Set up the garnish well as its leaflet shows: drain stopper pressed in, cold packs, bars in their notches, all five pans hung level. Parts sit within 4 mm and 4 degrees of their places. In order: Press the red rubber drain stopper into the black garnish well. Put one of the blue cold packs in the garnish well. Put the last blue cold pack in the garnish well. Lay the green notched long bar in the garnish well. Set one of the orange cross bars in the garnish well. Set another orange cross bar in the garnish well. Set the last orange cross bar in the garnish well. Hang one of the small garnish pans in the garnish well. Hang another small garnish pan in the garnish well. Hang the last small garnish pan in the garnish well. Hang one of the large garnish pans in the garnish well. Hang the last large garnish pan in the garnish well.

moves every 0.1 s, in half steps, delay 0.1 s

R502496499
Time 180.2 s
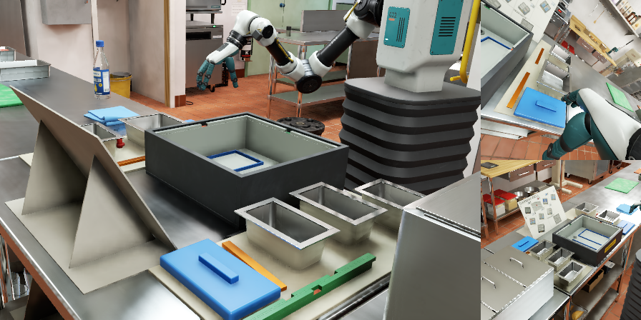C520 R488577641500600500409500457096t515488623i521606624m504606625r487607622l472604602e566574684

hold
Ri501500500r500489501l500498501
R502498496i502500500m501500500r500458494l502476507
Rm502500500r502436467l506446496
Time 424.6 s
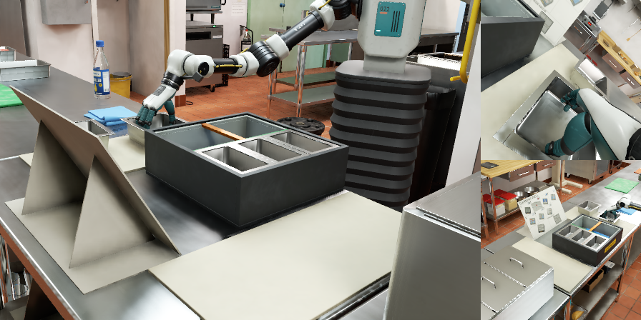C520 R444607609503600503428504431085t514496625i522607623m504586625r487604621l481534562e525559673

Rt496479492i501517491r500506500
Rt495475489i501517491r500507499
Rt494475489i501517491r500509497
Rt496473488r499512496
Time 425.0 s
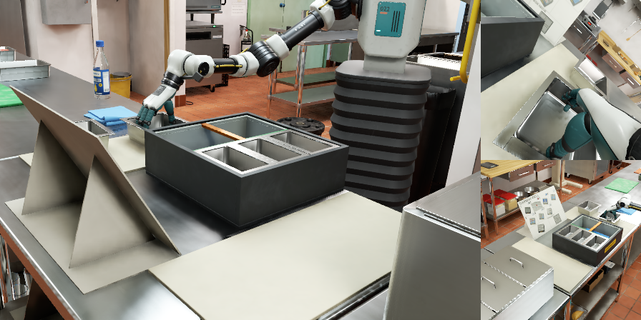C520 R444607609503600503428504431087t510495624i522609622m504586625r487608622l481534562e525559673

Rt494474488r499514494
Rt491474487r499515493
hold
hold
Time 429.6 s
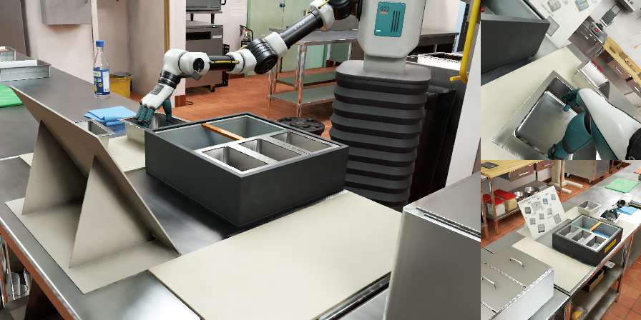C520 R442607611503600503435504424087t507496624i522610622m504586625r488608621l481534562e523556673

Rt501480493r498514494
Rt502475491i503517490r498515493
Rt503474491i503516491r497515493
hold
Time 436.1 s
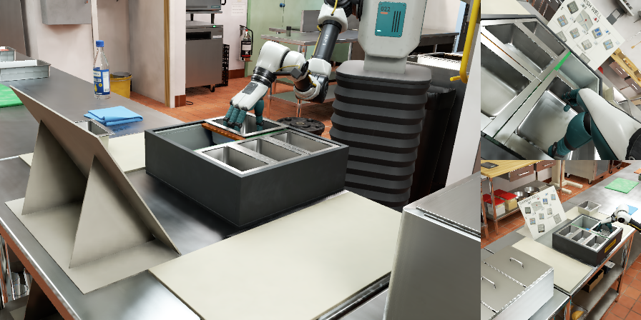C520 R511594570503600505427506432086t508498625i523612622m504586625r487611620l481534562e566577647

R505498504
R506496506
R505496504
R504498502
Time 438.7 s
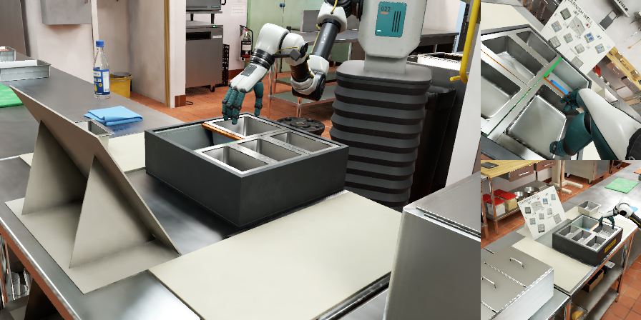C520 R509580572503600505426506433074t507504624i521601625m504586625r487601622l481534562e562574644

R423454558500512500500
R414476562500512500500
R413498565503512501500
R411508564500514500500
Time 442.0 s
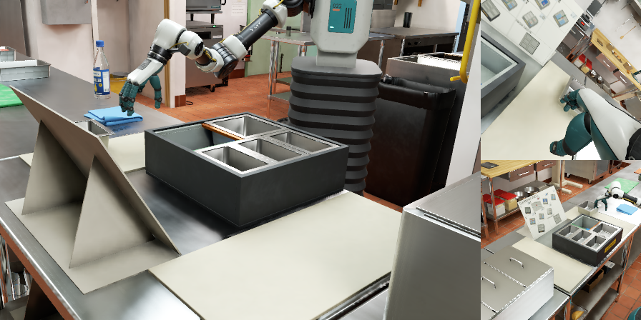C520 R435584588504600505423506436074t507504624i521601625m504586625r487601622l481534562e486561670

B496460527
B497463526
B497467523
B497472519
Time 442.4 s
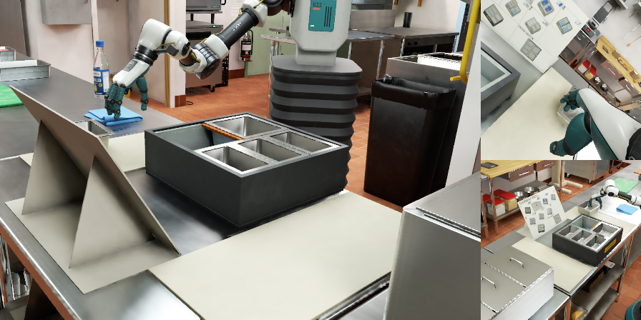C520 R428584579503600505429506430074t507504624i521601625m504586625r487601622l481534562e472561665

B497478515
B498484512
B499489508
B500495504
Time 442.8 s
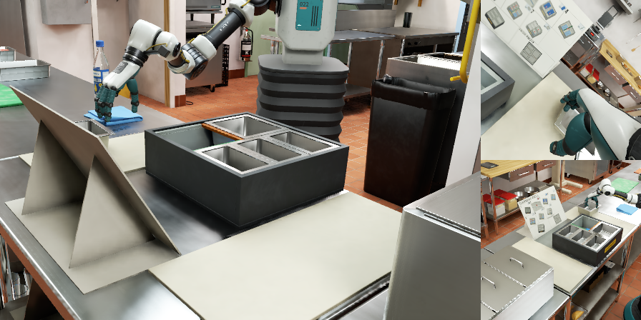C520 R423584574503600505432506427074t507504624i521601625m504586625r487601622l481534562e463561662

hold
hold
hold
hold
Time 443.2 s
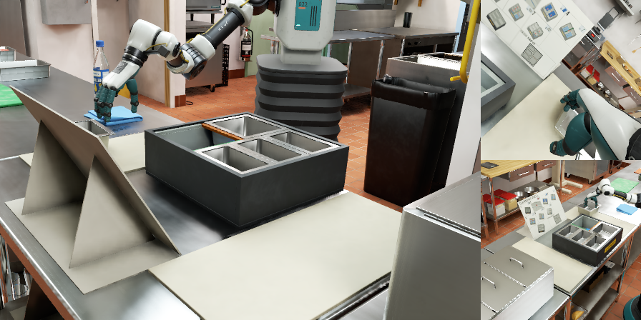C520 R424584572503600505433506426074t507504624i521601625m504586625r487601622l481534562e462561661

R477500508500502500500
R452502515500506500500
R425504524498510501500
R411506528497510499500
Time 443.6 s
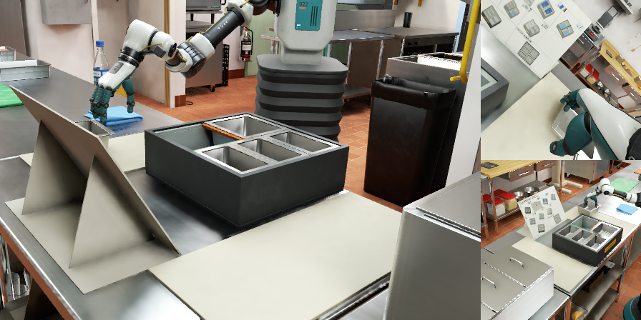C520 R419585574503600506432506427074t507504624i521601625m504586625r487601622l481534562e460560662

R403506531497512499500
R406506529498512501500
R420508524497510502500
R440514518498508501500
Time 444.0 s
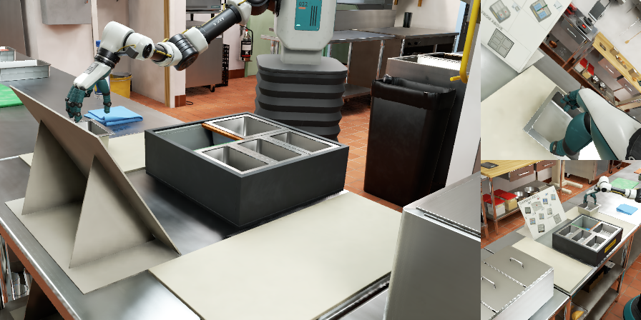C520 R400587579504600504426506433074t507504624i521601625m504586625r487601622l481534562e454554664

R461524514
R481530508
R496522505
hold
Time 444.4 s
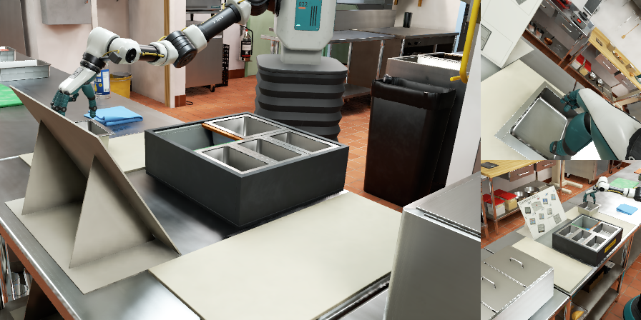C520 R391592581504600503424505435074t507504624i521601625m504586625r487601622l481534562e454552662

hold
hold
hold
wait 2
R504516499498502501500
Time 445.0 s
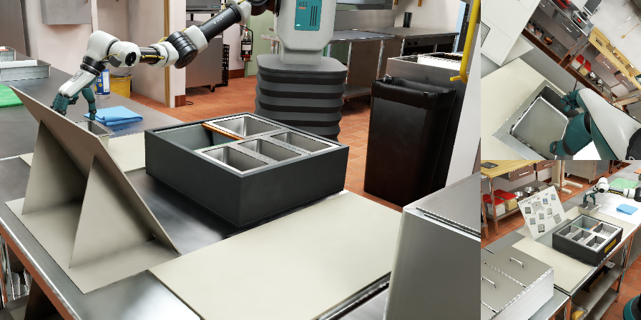C520 R390593582504600503424505435074t507504624i521601625m504586625r487601622l481534562e454552662

R506534498
R506546498
R503542501
R503540501
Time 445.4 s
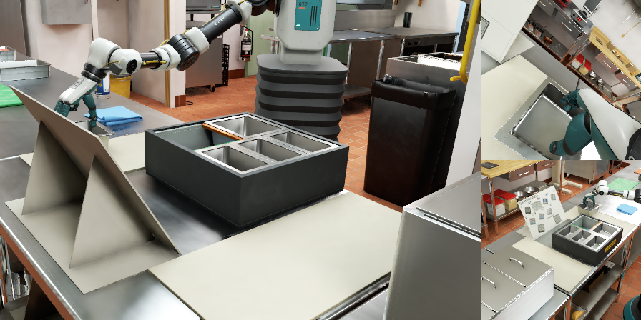C520 R391599581503600503423504436074t507504624i521601625m504586625r487601622l481534562e456554661

R504534502
R504520502
hold
hold
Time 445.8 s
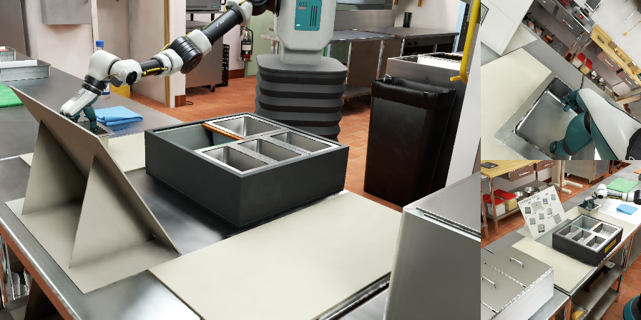C520 R391607581503600503423504436074t507504624i521601625m504586625r487601622l481534562e458556659

hold
Rt497485498i501515495r500510498
Rt497482497i502518493
Rt497484496
Rt498483493i502510495r500505499
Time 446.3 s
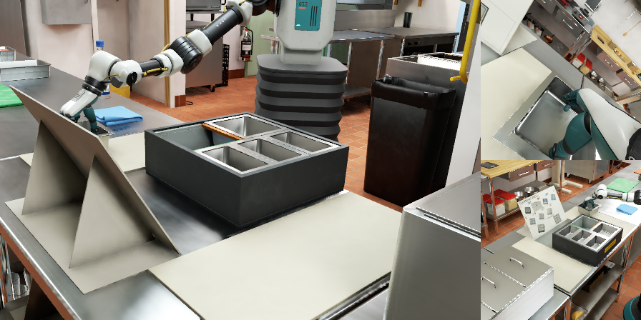C520 R391607581503600503423504436087t505496624i522610623m504586625r487607621l481534562e458556659

Rt497474488i502508496r500508498
Rt499473489i503507496r500509497
Rt504475491r500512496
Rt507474490i504508496r499515493
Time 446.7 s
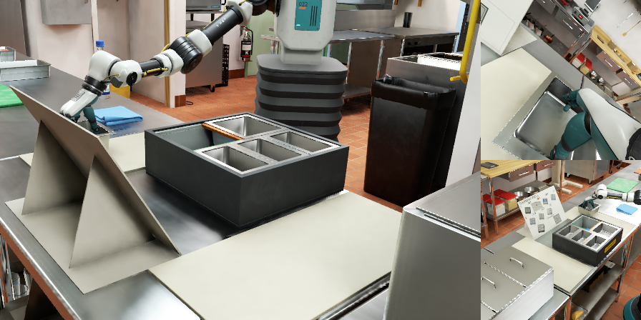C520 R390607581503600502423504436087t502494622i522608623m504586625r487608622l481534562e459556659

Rt510473489i503508497r498517492
hold
hold
hold
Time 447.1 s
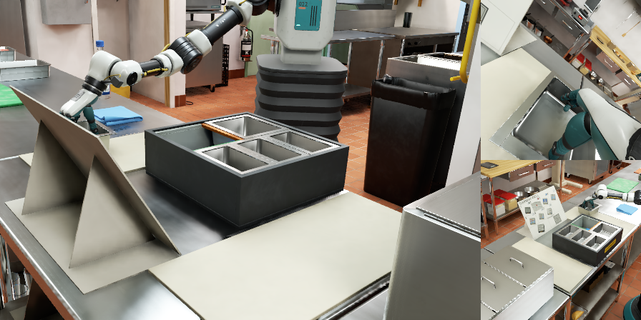C520 R390607581503600502423503436087t506494624i524608623m504586625r489606622l481534562e458556660

hold
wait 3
R504480502
R504460502
R501424502
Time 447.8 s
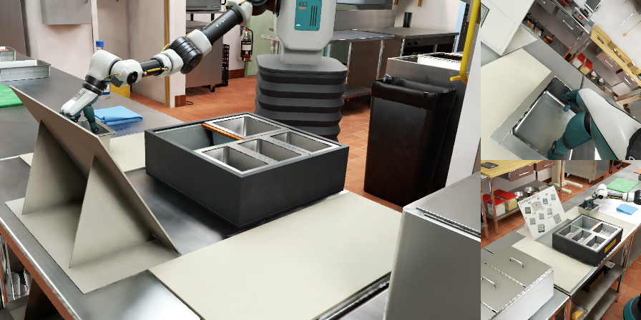C520 R391606581503600502423504436087t507495624i524608623m504586625r489606622l481534562e458556660

R501398502
R507382500
R519382497
R547398483500498500500
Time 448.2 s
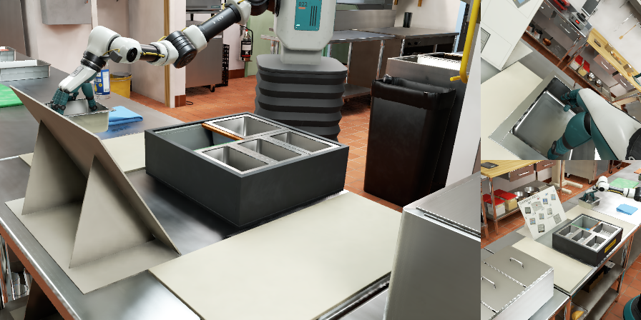C520 R391587580503600503423504436087t507494624i524608623m504586625r489606622l481534562e454552662

R574422470
R596454460
R609476454500498500500
R612490452501496497500
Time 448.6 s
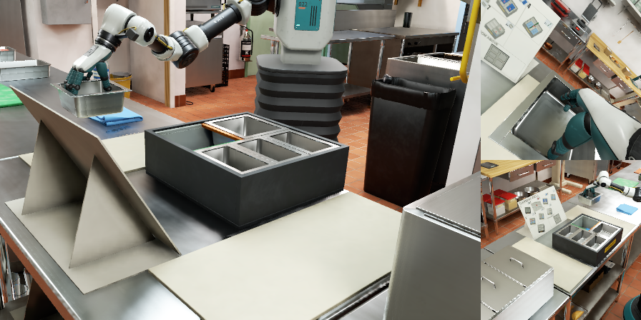C520 R406574574503600502424504435087t507494624i524608623m504586625r489606622l481534562e455552659

R615492452
R613490453500496500500
R613490453
R613490453500496500500
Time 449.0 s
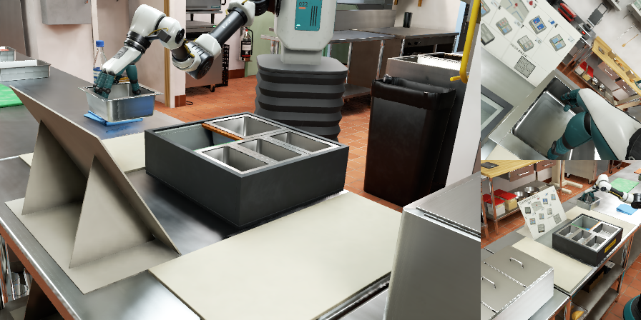C520 R428573564503600502425504434087t507494624i524608623m504586625r489606622l481534562e468558649

R613492453
R613492453
R611492454502498499500
R611492454502496499500
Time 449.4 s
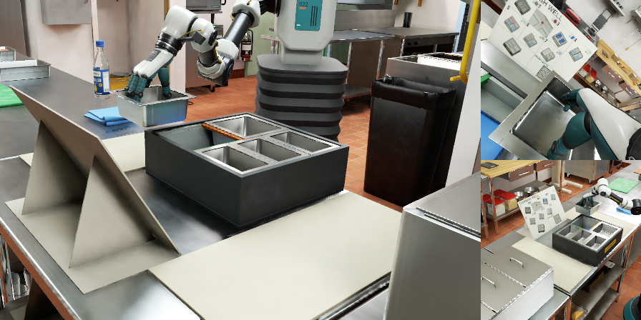C520 R451573554504600503426504433087t507494624i524608623m504586625r489606622l481534562e486562638

R611492454
R604492457499498498500
R589492464499498498500
R564500477
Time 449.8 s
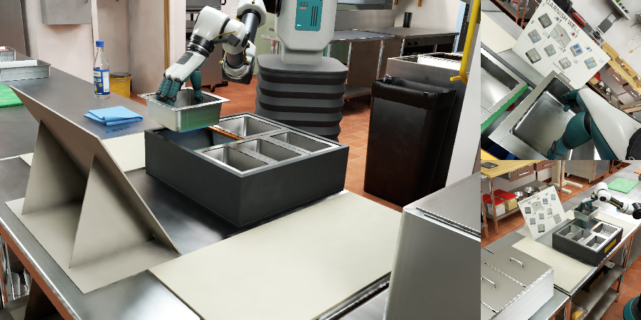C520 R472572545504600503427506431087t507494624i524608623m504586625r489606622l481534562e503560630

R537508487
R517506496
R507500500
hold
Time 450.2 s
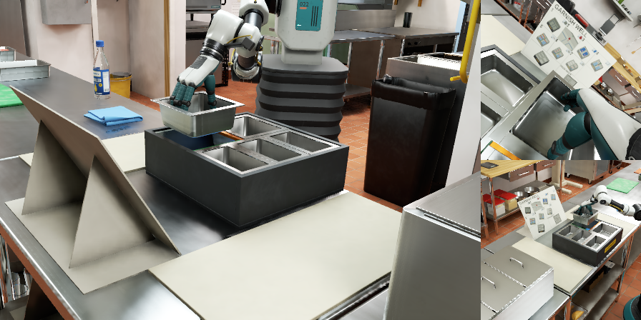C520 R478574542505600503428506431087t507494624i524608623m504586625r489606622l481534562e510559628

hold
hold
R503516508499498503500
R504538514
R504562514498498501500
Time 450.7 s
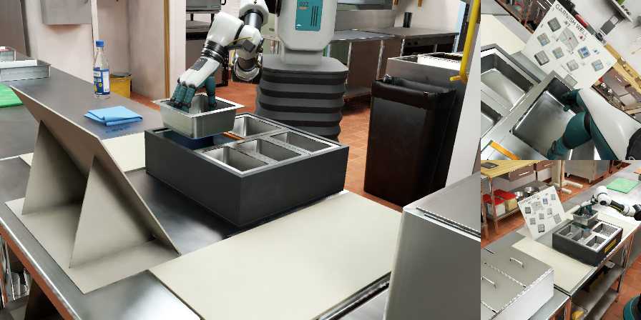C520 R478576543504600503428505430087t507494624i524608623m504586625r489606622l481534562e510559629

R502566506
R502560503
R501544502
R504522502
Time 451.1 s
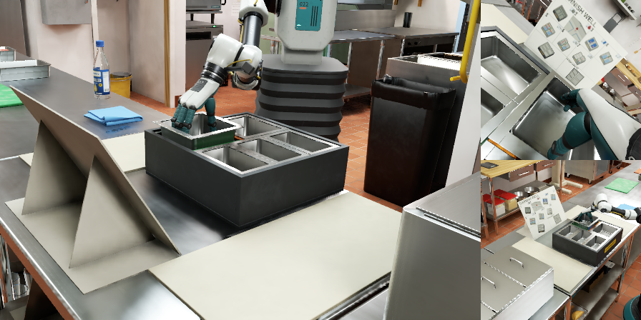C520 R479589544504600503429505430087t507494624i524608623m504586625r489606622l481534562e510565634

hold
hold
hold
R501494502
hold
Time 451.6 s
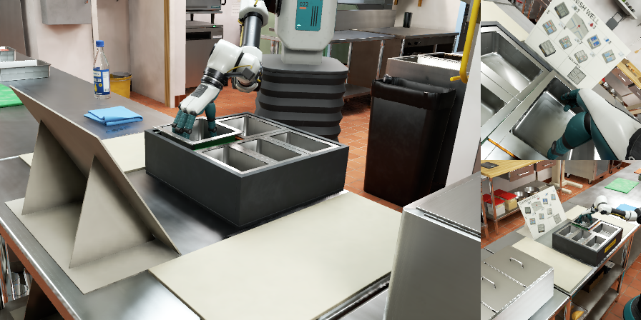C520 R479592544504600503429504430087t507494624i524608623m504586625r489606622l481534562e511566635

hold
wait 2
R502498503501500502500
R502504503
R503506501
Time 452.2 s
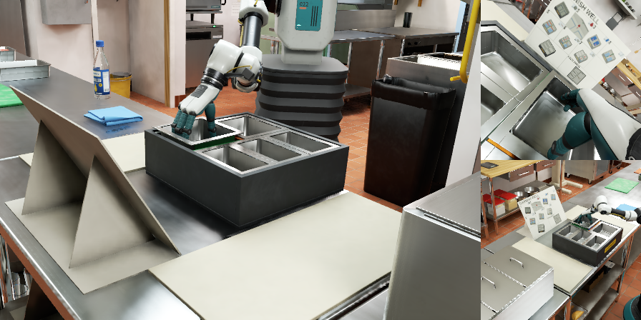C520 R479592544503600503429504430087t507494624i524608623m504586625r489606622l481534562e511566635

R503506501
R501504502
R502506503
R500502500
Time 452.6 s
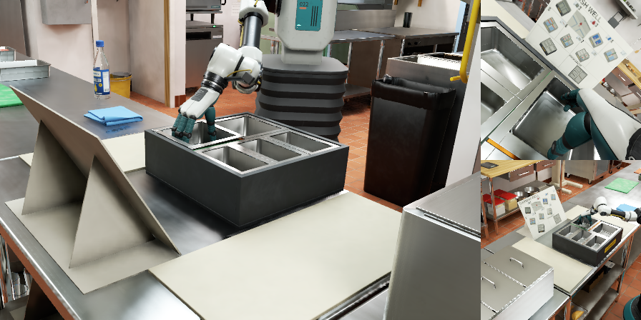C520 R479594544503600503429505430087t507494624i524608623m504586625r489606622l481534562e511567635

R499500498
R497498499498500501500
R498498501497500502500t503486495i498516492r498508497
R498500501t502484494i496517491r496512495
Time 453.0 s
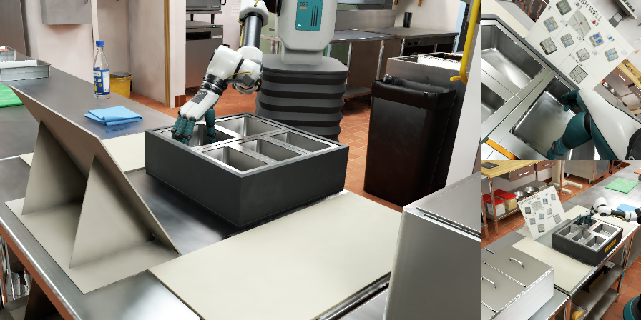C520 R478595543503600502429504430088t508494624i524608623m504586625r489606622l481534562e511567635

R500500500499500503500i494518490r495516493
R497498499t502483494i493517490r494517493
Rt503483495r496518492
R494498502498502501500t504484495i495514492r498518492
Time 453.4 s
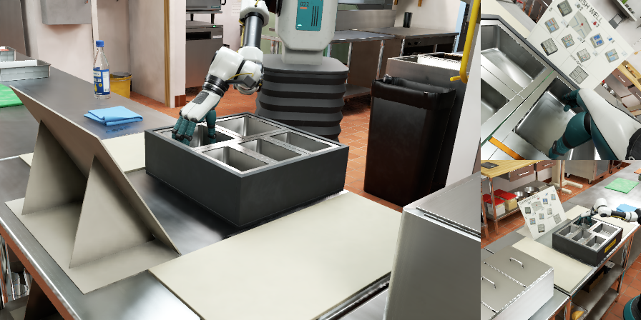C520 R479596543502600502429503429087t505496624i520610623m504586625r485608622l481534562e511567636

hold
hold
Rt507501500i502495502r503494500
Rt508508500r503492501
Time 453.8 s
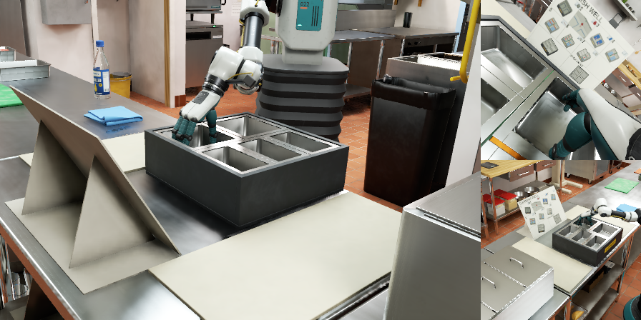C520 R479596543503600502429503430087t506496624i519610622m504586625r485608622l481534562e511567636

Rt508508500i502495502
R499500503t504511499r501497500
Rt502509500r500498500
Rt500506500r501497500
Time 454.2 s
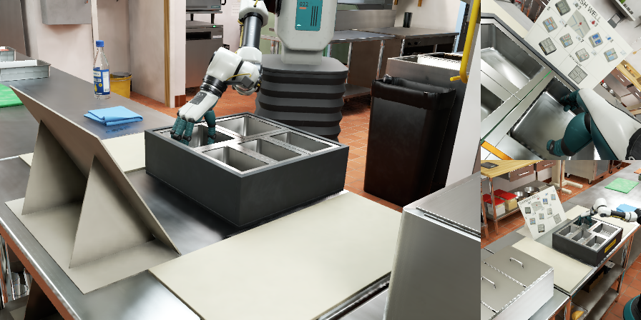C520 R478596543502600502428502430074t514506624i521603625m504586625r488599623l481534562e511567636

Rr501496500
hold
hold
R501474502t500499500
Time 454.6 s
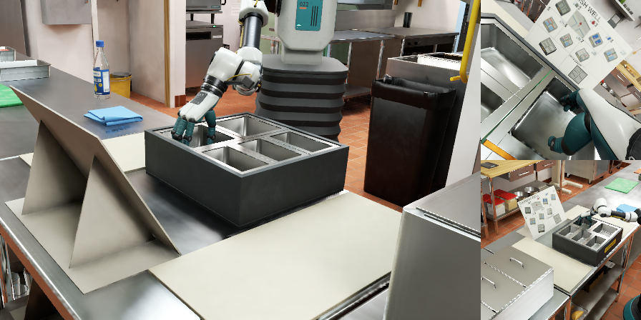C520 R478596543502600502428502430069t514510624i521603625m504586625r489595623l481534562e511567636

R501448502
R501424502
R504416502
R507412507
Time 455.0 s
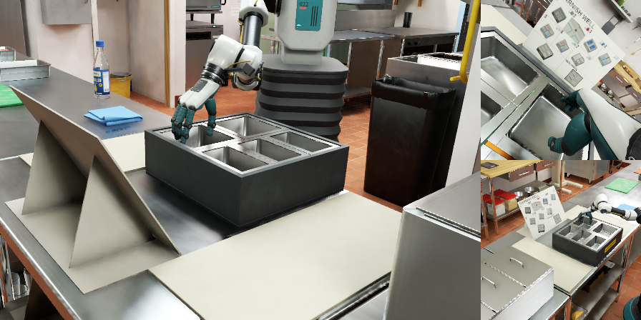C520 R478586543502600501428502430070t514509624i521603625m504586625r489595622l481534562e511565634

R516412513
R533422528
R547426541
R555436547
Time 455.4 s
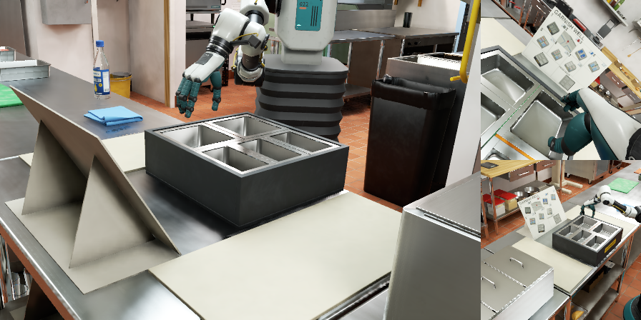C520 R482570546502600501428502430070t514509624i521603625m504586625r489595622l481534562e512562631

R555442547
R545454539
R534466530
R518482517
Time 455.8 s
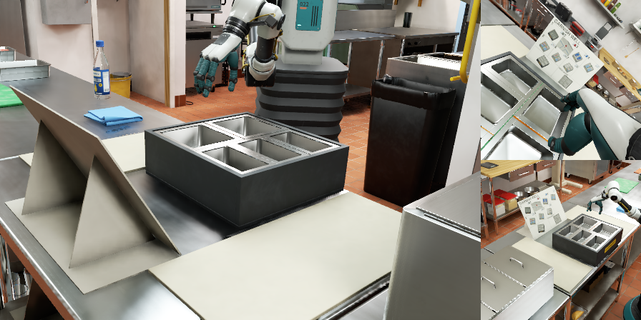C520 R491560555502600501428502430070t514509624i521603625m504586625r489595622l481534562e520562631

hold
hold
hold
R504496502
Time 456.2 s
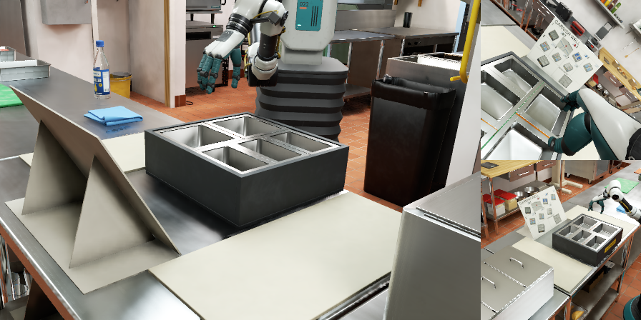C520 R493559556502600502428502430070t514509624i521603625m504586625r489595622l481534562e522562631

hold
hold
hold
hold
hold
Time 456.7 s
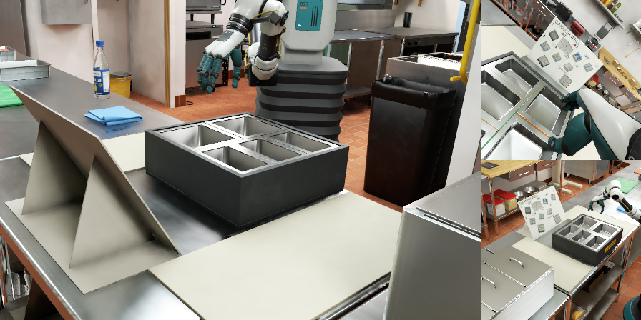C520 R493559556502600502428502430070t514509624i521603625m504586625r489595622l481534562e522562631

hold
hold
hold
hold
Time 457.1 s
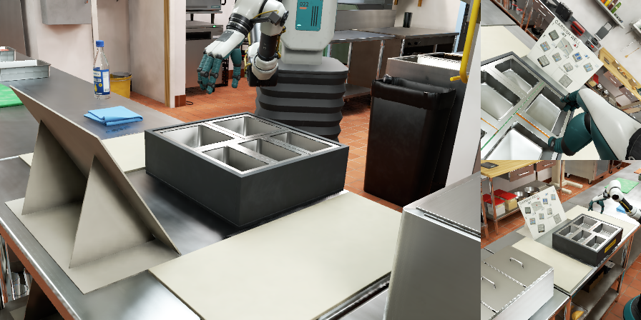C520 R493559556502600502428502430070t514509624i521603625m504586625r489595622l481534562e522562631

done
